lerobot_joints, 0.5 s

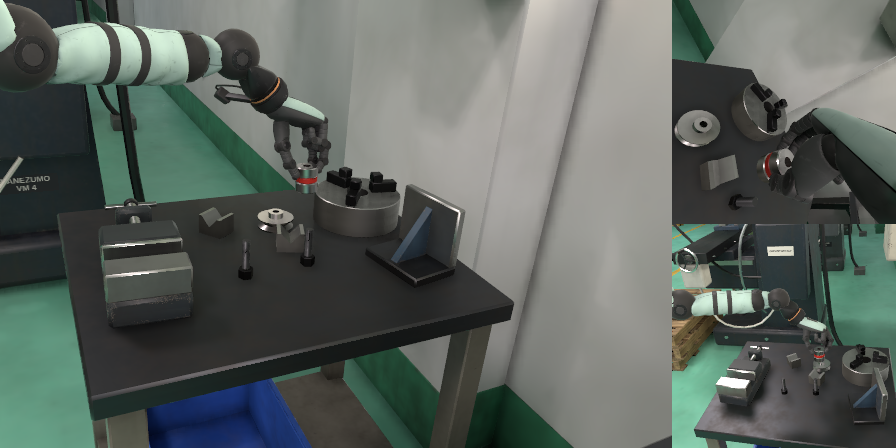R joints -26 33 59 25 -50 -26, 643 212 933, 14 -25 -96, 93 36 5, 31, tips 15 24 124, 23 70 125, 5 71 125, -12 42 56, -28 39 51. Torso joints 407. Base. Camera 222 -706 1291, 43 80 -42, 89 -44 8
{"j1.pos": -25.6, "j2.pos": 32.8, "j3.pos": 59.5, "j4.pos": 25.2, "j5.pos": -49.6, "j6.pos": -25.9, "grip.pos": 32, "thumb_x.pos": 14.8, "thumb_y.pos": 24.4, "thumb_z.pos": 123.9, "index_x.pos": 22.5, "index_y.pos": 69.6, "index_z.pos": 125.0, "middle_x.pos": 5.0, "middle_y.pos": 71.2, "middle_z.pos": 124.6, "ring_x.pos": -11.7, "ring_y.pos": 41.8, "ring_z.pos": 55.9, "little_x.pos": -27.6, "little_y.pos": 39.4, "little_z.pos": 51.5, "t1.pos": 406.9, "forward.pos": 0.0, "left.pos": 0.0, "turn_left.pos": 0.0}

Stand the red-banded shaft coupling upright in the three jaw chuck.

{"j1.pos": -25.6, "j2.pos": 32.9, "j3.pos": 59.3, "j4.pos": 25.2, "j5.pos": -49.6, "j6.pos": -25.9, "grip.pos": 17, "thumb_x.pos": 17.1, "thumb_y.pos": 45.0, "thumb_z.pos": 118.0, "index_x.pos": 21.6, "index_y.pos": 61.3, "index_z.pos": 123.0, "middle_x.pos": 5.0, "middle_y.pos": 61.4, "middle_z.pos": 121.5, "ring_x.pos": -11.5, "ring_y.pos": 41.8, "ring_z.pos": 55.8, "little_x.pos": -27.2, "little_y.pos": 38.7, "little_z.pos": 51.7, "t1.pos": 406.9, "forward.pos": 57.7, "left.pos": 35.9, "turn_left.pos": 0.0}
